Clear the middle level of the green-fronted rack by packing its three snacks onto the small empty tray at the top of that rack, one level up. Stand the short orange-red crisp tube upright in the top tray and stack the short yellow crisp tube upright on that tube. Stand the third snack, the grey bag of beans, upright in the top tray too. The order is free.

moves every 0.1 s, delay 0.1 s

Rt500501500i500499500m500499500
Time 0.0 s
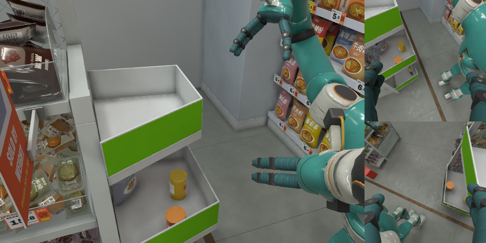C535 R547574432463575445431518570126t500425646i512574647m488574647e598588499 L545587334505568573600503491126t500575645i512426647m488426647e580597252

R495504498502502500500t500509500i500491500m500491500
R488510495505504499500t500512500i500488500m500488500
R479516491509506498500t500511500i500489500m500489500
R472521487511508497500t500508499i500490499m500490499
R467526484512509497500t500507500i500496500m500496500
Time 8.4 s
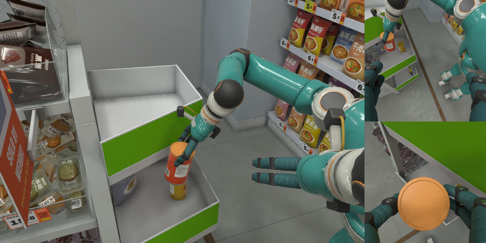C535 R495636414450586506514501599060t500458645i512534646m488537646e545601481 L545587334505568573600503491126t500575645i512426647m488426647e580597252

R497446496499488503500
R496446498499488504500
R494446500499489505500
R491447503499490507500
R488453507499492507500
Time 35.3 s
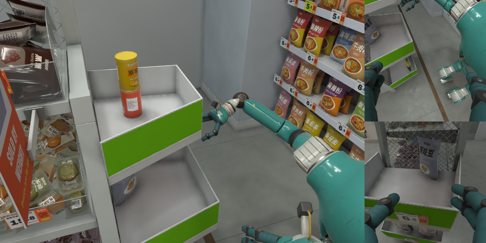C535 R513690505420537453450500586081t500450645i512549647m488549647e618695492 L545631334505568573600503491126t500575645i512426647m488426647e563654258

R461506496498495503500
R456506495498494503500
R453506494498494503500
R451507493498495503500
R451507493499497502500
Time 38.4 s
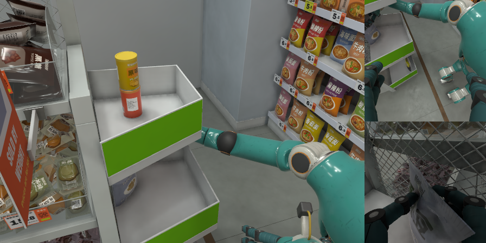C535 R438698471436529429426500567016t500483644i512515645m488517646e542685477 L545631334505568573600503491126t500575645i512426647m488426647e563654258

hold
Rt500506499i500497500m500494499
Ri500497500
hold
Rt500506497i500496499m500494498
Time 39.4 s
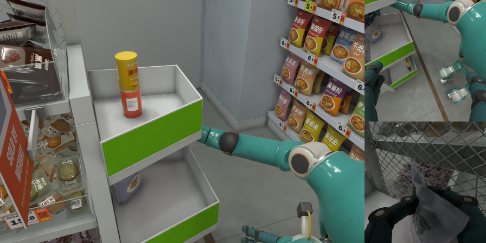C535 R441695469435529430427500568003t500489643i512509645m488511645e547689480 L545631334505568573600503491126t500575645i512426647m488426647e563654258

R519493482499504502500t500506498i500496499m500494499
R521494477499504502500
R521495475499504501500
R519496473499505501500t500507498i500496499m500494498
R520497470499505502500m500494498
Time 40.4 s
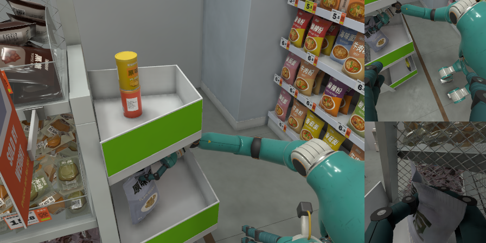C535 R461692438421525444442498581001t500490644i512508645m488509646e576701489 L545631334505568573600503491126t500575645i512426647m488426647e563654258

R514499472500504501500i500495498m500493497
R511499476500504501500
R509499480499503501500
R507499484500503500500
R504499491
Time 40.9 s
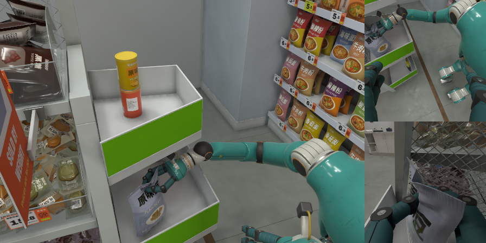C535 R467692427417524449447497585001t500490644i512508645m488509646e578705486 L545631334505568573600503491126t500575645i512426647m488426647e563654258

hold
R500500500
hold
hold
R500500500
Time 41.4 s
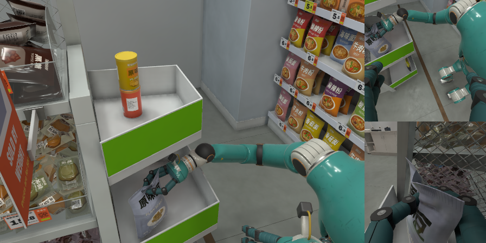C535 R467691425417525450448497585001t500490644i512508645m488509646e578707485 L545631334505568573600503491126t500575645i512426647m488426647e563654258

hold
Rt500507497
hold
hold
hold
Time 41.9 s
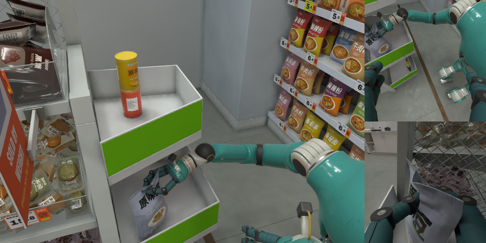C535 R467691425417525450448497585001t500490644i512507645m488509646e578707485 L545631334505568573600503491126t500575645i512426647m488426647e563654258

hold
hold
hold
R502499499501501503500
R505497498501503507500
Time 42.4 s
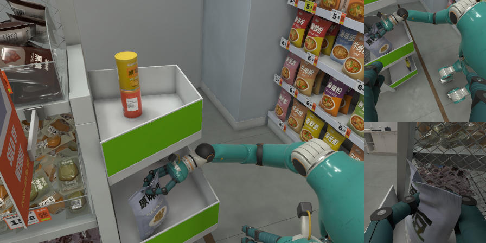C535 R467691426417524451448496586001t500490644i512507645m488509646e578707485 L545631334505568573600503491126t500575645i512426647m488426647e563654258

R507494496502504510500
R508490494504504512500
R510484489505504513500
R511478484505504513500
R510470477504504511500
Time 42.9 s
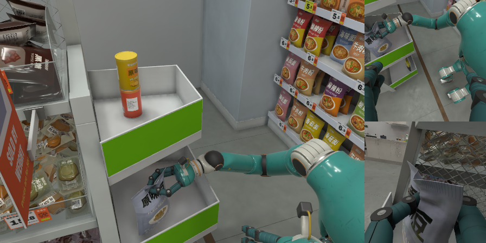C535 R472684421409507459458479588001t500490644i512507645m488509645e582718476 L545631334505568573600503491126t500575645i512426647m488426647e563654258

R508465474503502507500
R506464475
R504467477501499500500
R502468479500497498500
R501467481499496496500
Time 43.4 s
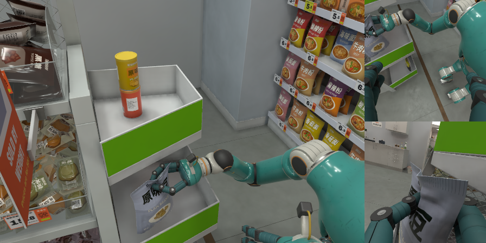C535 R475666408409504459459474588001t500490644i512507645m488508645e565718469 L545631334505568573600503491126t500575645i512426647m488426647e563654258

R501462481497495494500
R501457482496495492500
R502452487495496489500
R506450494494498488500
R512449503493501490500
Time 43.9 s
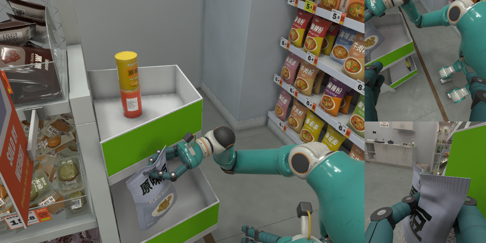C535 R477642400413516452450489586001t500490644i512507645m488508645e539695468 L545631334505568573600503491126t500575645i512426647m488426647e563654258

R516449510493504492500
R516450513495506495500e480447503
R513451513496507497500e486445503
R509452511497507498500e490447502
R505450511498505498500
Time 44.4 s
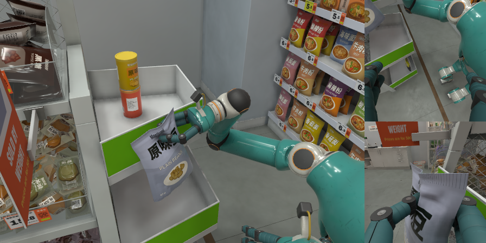C535 R484615407410520461460501592000t500490644i512507645m488508645e529666470 L545631334505568573600503491126t500575645i512426647m488426647e563654258

R501450511499503499500
R499449512499502500500
R497449513498501500500e502459499
R495449515498499501500e501465494 Le500499500
R493452518499498502500i500496499e500470492
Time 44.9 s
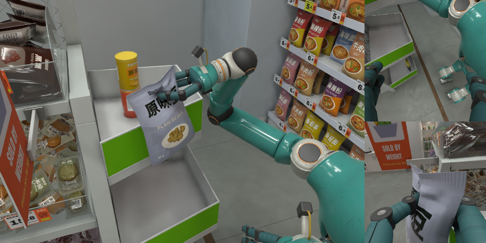C535 R484590413409520463463504593000t500490644i512507645m488508645e530646471 L545631334505568573600503491126t500575645i512426647m488426647e563654258

R491457522500498502500
R488466526499497503500
R484478530499498504500
R479490535500499505500t500508497
R476501538501499506500e505516511
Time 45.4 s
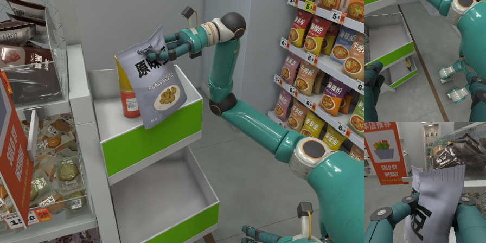C535 R476572429410515459459503591000t500490644i512506645m488508645e532636471 L545631334505568573600503491126t500575645i512426647m488426647e563654258

R478512539502500504500e504521511
R482522535504501501500i500496498e504522510
R491531530505502499500i500495498m500493498e503524510
R497538524506503497500e502529507 Le499500501
R501540519507503497500e500528504
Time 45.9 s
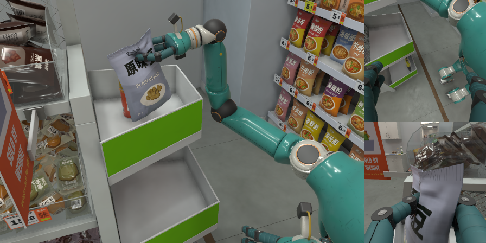C535 R468585447409516461460495591000t500491644i512506645m488508646e534649476 L545631334505568573600503491126t500575645i512426647m488426647e563654258

R504538513506502497500e499529501
R504534508504502497500e499527499
R503527506e499523498
R502522502501501499500e499518498
R500516501501500499500e500512499
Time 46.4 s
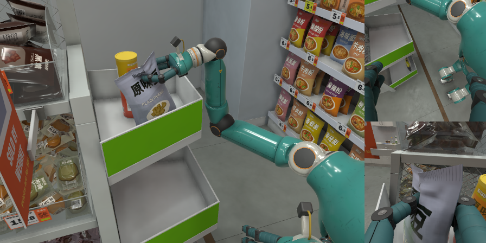C535 R470602451409521465462490592000t500491644i512506645m488508646e533664475 L545631334505568573600503491126t500575645i512426647m488426647e563654258

R500507500e500506499
R501502500
hold
hold
hold
hold
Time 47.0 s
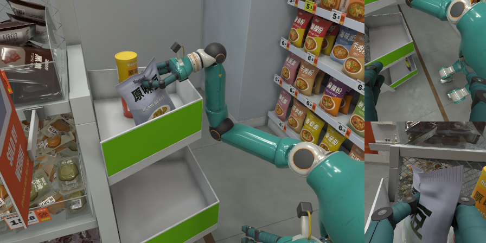C535 R470604451409522465462490592000t500491644i512506645m488508646e533666475 L545631334505568573600503491126t500575645i512426647m488426647e563654258

hold
hold
hold
hold
hold
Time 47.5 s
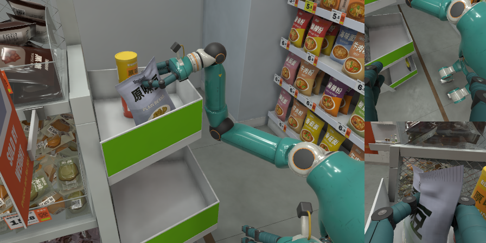C535 R470604451409522465462490592000t500491644i512506645m488508646e533666475 L545631334505568573600503491126t500575645i512426647m488426647e563654258

hold
hold
R502502501
R504505502500499501500
R508507504501498502500
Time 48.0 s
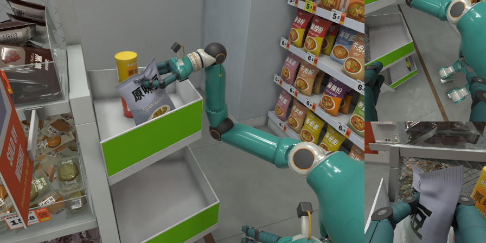C535 R470604451409522465462490592000t500491644i512506645m488508646e533666475 L545631334505568573600503491126t500575645i512426647m488426647e563654258

R513506506501498502500
R515506507500498502500
R515506507500497503500
R513507507e507512504
R511506506500499502500e509509507
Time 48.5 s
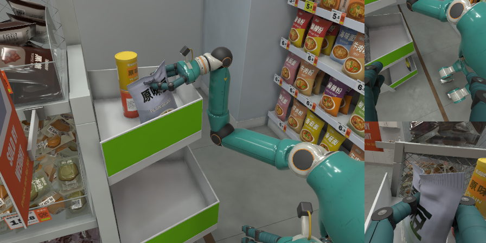C535 R477608455410517460458487590000t500491644i512506645m488508646e535674475 L545631334505568573600503491126t500575645i512426647m488426647e563654258

R507503503
hold
hold
hold
hold
R500500500
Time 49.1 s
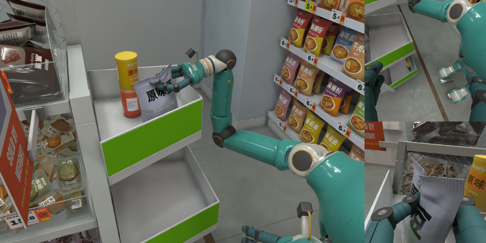C535 R480609456410516460458486590000t500491644i512506645m488508646e536675476 L545631334505568573600503491126t500575645i512426647m488426647e563654258

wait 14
Rt500503498i500501500m500497498
Rt500489501i500514502m500511501
Rt500477502i500525502m500521501
Rt500475501i500526501m500522500
Rt500481500i500519500m500519499
Rt500491500m500511500
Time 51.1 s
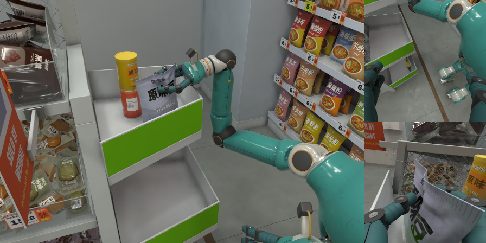C535 R480609456410516460458486590034t500473646i512525647m488524647e536675476 L545631334505568573600503491126t500575645i512426647m488426647e563654258

Rm500505500
Rt500499500i500502500m500503500
R504497503499499501500t500491500i500510500m500510500
R509494507498498502500t500485500i500515500m500515500e504499504
R515490512497497504500e509498509
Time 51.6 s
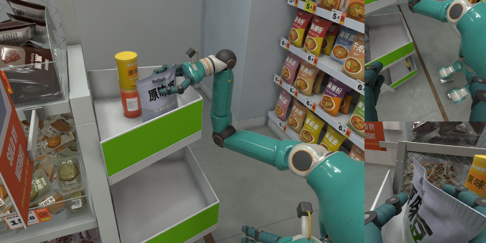C535 R481609457410515459457487589061t500460646i512538647m488539647e537675477 L545631334505568573600503491126t500575645i512426647m488426647e563654258

R520486516496496505500e509498509
R524483520495494505500e507495508
R527480523494493505500e509492510
R529479525493493505500m500501500e509491510
R529479526493493505500e511490511
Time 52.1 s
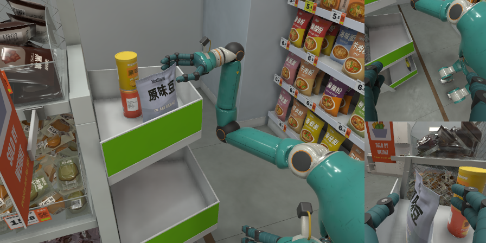C535 R494599467414503449449491586083t500449646i512549646m488549647e542671482 L545631334505568573600503491126t500575645i512426647m488426647e563654258

R527481524493493505500e510489510
R525483522494494504500
R521485519495495503500
R518487516496495503500
R512492511497497502500e506495505
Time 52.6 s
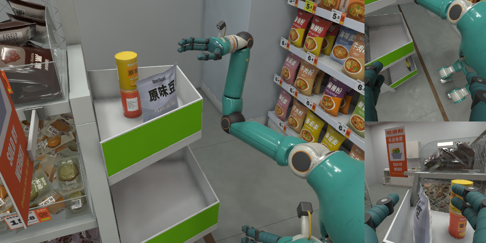C535 R508589478421490440440496580083t500449646i512549646m488549647e545664486 L545631334505568573600503491126t500575645i512426647m488426647e563654258

hold
hold
hold
hold
hold
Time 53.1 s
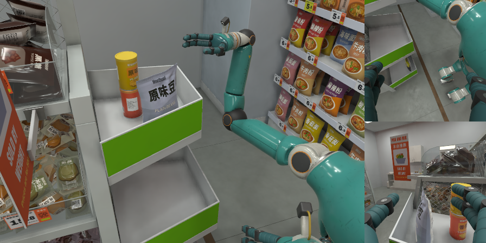C535 R510588480422488438438496579083t500449646i512549646m488549647e547664487 L545631334505568573600503491126t500575645i512426647m488426647e563654258

hold
R500500500
hold
hold
hold
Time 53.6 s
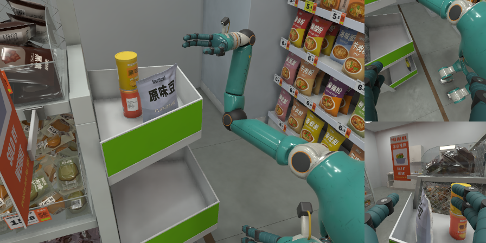C535 R510588480422488438438496579083t500449646i512549646m488549647e547664487 L545631334505568573600503491126t500575645i512426647m488426647e563654258

done
